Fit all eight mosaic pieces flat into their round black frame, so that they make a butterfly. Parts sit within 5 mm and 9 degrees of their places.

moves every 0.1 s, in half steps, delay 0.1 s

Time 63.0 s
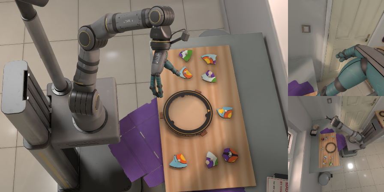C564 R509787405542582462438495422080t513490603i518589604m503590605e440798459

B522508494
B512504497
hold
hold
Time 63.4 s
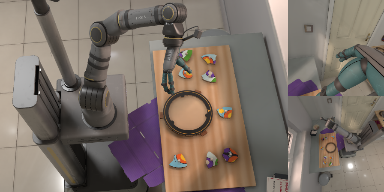C564 R516787407541582461437495423080t513490603i518589604m503590605e450798463

hold
hold
hold
hold
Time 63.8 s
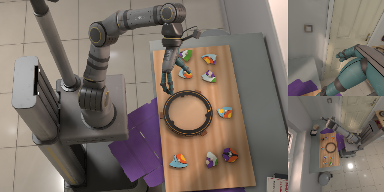C564 R515787407542582461437495423080t513490603i518589604m503590605e450798463

hold
Rm500499500
Ri498500500m500487500
Ri497500500m500460488
Ri496500500m501454471
Ri497500500m502466461
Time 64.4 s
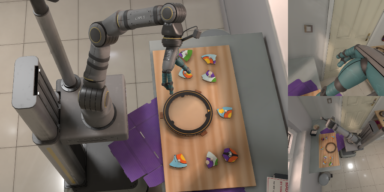C564 R515787407542582461437495423072t513490603i516589604m503560600e450798463

Rm502485470
hold
Rm500499495
Rm500500498
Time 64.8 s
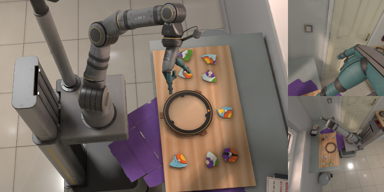C564 R515787407542582461437495423060t513490603i513589604m505537564e450798463

hold
R504500498502496499500
R506502499504490498500
R512502501507482497500
R518504505509472496500
R526506508513464494500
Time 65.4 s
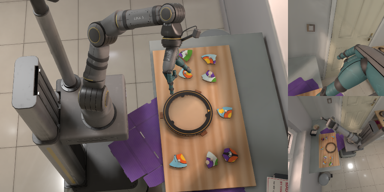C564 R516787407544583464441497420061t513489603i513589604m505537562e449798462

R533510514516454491500
R540516519519448489500
R547520527521440488500
R555526534525436487500e444474459
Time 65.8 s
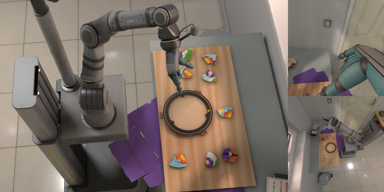C564 R521788410554583483462506408061t513489603i513589604m505537562e442795460

R563534546526432484500e446472448
R568542557529430482500e449472440
R571550573531428481500e457474434
R573560588536428482500e470474428
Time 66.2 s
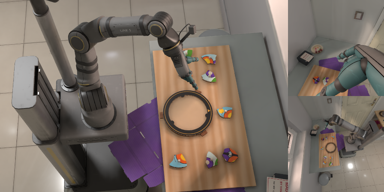C564 R531794419561578517500522402061t513489603i513589604m505537562e433790452

R570572602536430482500e481476425
R565584615536434483500e495480426
R557596630535438486500e509484428
R546610640534444489500e524486432
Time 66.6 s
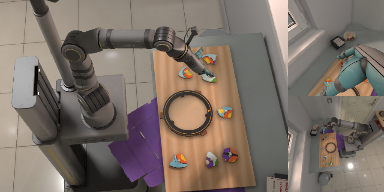C564 R542804436553565555540538417061t513489603i513589604m505537562e430786440

R532624648532450492500e537490441
R513638650527458497500e547494454
R493650650521464502500e556498468
R477660642514470502500
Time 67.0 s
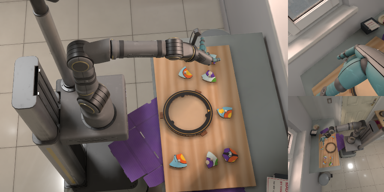C564 R548823461535550579565549441061t513489603i513589604m505537562e435784430

R466666628505476502500
R463666602497486497500e568510509
R464658576487494491500e567512522
R466650551478502481500e560516536
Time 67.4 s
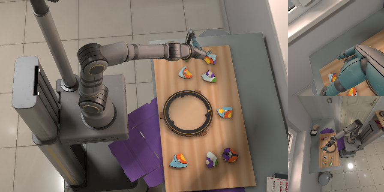C564 R543850484522546586572552454061t513489603i513589604m505537562e446785428

R465638529471504476500e556518545
R464624512466504474500e547522551
R460608498464502474500e537522553
R460590490464500474500e527522556
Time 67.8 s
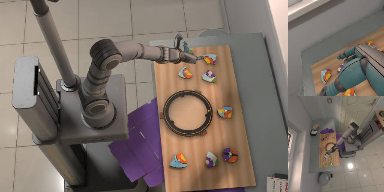C564 R537875491529554579577536447061t513489603i513589604m505537562e456788434

R462572484467500475500e519520553
R467554484470498476500e513518547
R471540485473498479500e507516541
R478528486479498483500e503514531
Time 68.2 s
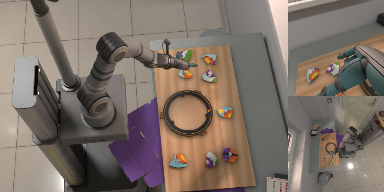C564 R531889488537564567581514442061t513489603i513589604m505537562e459791443

R485518487485498487500e502510523
R492510493
hold
R499500498497500499500
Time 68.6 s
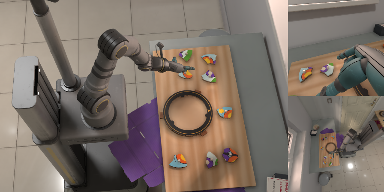C564 R528893486542567561582501443061t513489603i513589604m505537562e460793447

hold
hold
hold
hold
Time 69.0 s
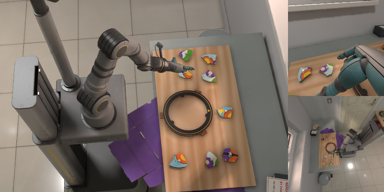C564 R528893486542568560582500443061t513489603i513589604m505537562e460793448

R501500497
Rt500504501i500497501
R501502497t500509501i500491501
R501506497t500512501i500489501
R502510499t500513500i500488500
R502516499t500512500i500488500
R500522500t500501500i500497500
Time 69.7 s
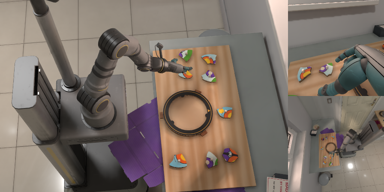C564 R528894486542568560582500443042t513502605i513577605m505537562e460794448

R499528498t500512499i500487499m500500499
R501532497503500501500t500504500i500497500m500499500
R501534497i500498500m500500501
R501534497t499500500
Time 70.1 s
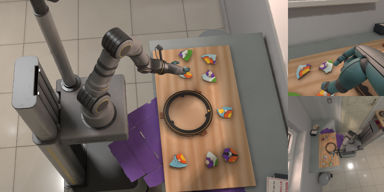C564 R527898486542568560582500443026t513512604i513565605m505537562e463796451

R501530497t500501500
R501526497t500501500
R501522497m500500499
R501518497
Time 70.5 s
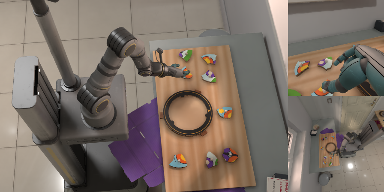C564 R528903486542567561582500443027t513512604i513567605m505537563e467800454

R501514497
R502510499
hold
R500502500
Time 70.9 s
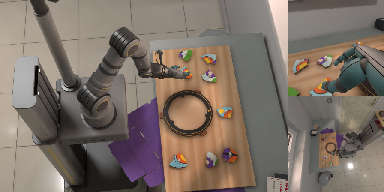C564 R528906486542567561582500443027t513512604i513567605m505537562e469802455

R499500498
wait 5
R501498497
hold
hold
hold
R503508501t500504500i499496500
R506518504t500505500i499495500
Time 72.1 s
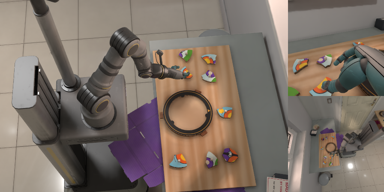C564 R528907486542567561582501443027t513512604i513567605m505537562e469802455

R510536513i500495500
R515550518t500504500i500495500
R514556522
R514556520t500503500i500497500m500500498
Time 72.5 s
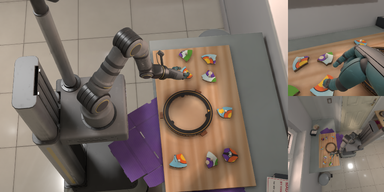C564 R529911488542567561582501443019t513517605i513561605m505537562e472806458

R512546517t500500499i500499500m500500501
R509538511t500503500i500497500m500500499
R507526506t500501500i500498500m500500501
R503518503t500504500i500495500
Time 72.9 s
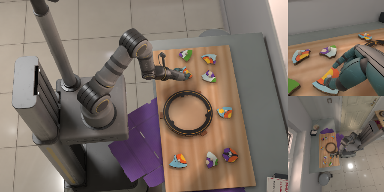C564 R531920491542567561582500443016t513519604i513559605m505537562e476814462

R503510501t500504500i500495500
Rt500504500i500495500
R502500499t500504500i501495500
Rt500504500i501495500
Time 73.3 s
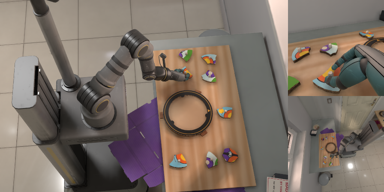C564 R531923492542567561582500443009t513523604i513553605m505536562e477817463

Rt500504500i501495500
Rt499504500i500495500
Rt500501500i500498500
Rt500502499i500497498m500500499
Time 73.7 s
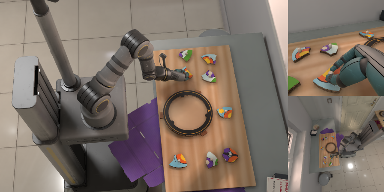C564 R532922492542567561582500443003t513527605i514549606m505537562e477817463

Rm500500498
Rt500505499i501495499
R499492498m500500498
R501480497
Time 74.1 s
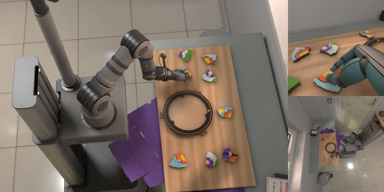C564 R532922492542567561582501443002t513527604i513548605m505537561e477817463

R501464497500506500500
R501448497500516500500
R500444489500528500500
R498448477500538500500
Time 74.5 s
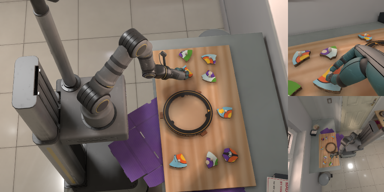C564 R532918491544567559580500440002t513527605i514547606m505537559e475813462

R499462463500546500500
R499478454500550500500
R500490447500550500500
R501498445500550500500
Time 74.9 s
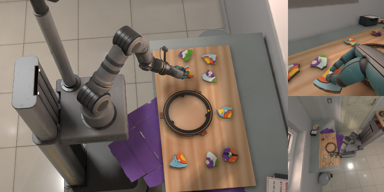C564 R532911486557567547564501423002t513528605i514547606m505537559e471808461

R502500442500550500500
R502500442500550500500
R502500442500550500500
R503500444500550500500
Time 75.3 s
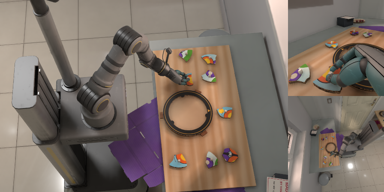C564 R532910476568567529539501408002t513528605i514547606m505537559e471809461

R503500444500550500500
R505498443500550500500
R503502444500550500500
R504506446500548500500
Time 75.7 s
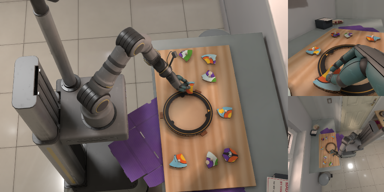C564 R533910466574567509511501401002t513528605i514547606m505537559e474810461

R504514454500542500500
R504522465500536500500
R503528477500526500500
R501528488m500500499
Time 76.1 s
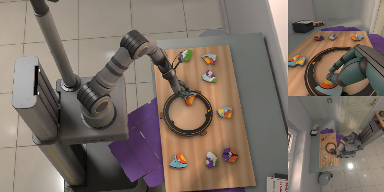C564 R533912458573567490485501401000t513530604i514544605m505537559e478814460

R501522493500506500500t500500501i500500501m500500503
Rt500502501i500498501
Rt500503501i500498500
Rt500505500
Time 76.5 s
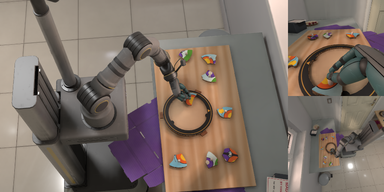C564 R534916456572567485479501402000t513531605i514544606m505536561e480818461

Rt500502499
R501492497t500499499i500501500
R499482498t499493500i499507501
R497472499506498499500t499488500i498516501
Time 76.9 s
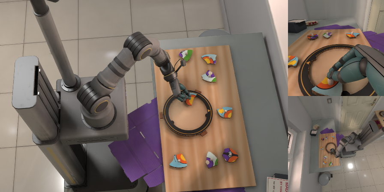C564 R534916456572567485479501402000t513533605i514543606m505537562e480818461

R495468498513496499500t500488500i499516500
R490470498522494499500t500492500i499511499
R486478498528490498500i500505499
R482490499529490500500
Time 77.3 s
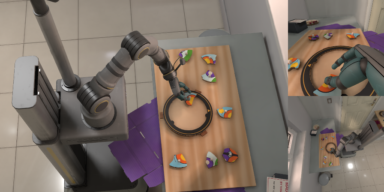C564 R533912456573568490480506402014t512521605i513557606m505537562e478812458

R484498498526492499500
R485504500518494501500
R487506501512496501500
R489506500
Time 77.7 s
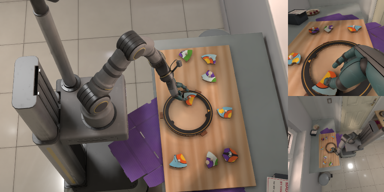C564 R530911457574568504486521403016t512519605i513559606m505537562e475806454

R496504500
hold
hold
hold
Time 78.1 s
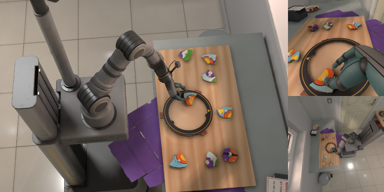C564 R529912457573568506486523404016t512519605i513559606m505537562e474805454

R505506498
R513512499
R522524499
R526532499
R523536498
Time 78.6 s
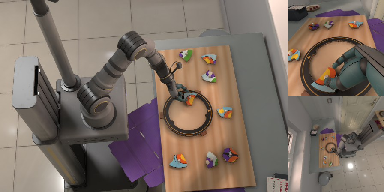C564 R531914457573568506486523404016t512519605i513559606m505537562e476807454

R520532500t500504500i500496500
R513524499t500507500i500494500
R508516499i500494500
Rt500506500i500494500
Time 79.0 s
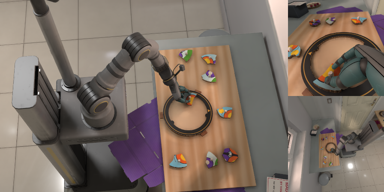C564 R534919457573568506486523404009t513524605i513555606m505537562e479812456

Rt500506500i500494500
Rt500505500i500493500
Rt500500499i501493500
Rt500504498i501495498
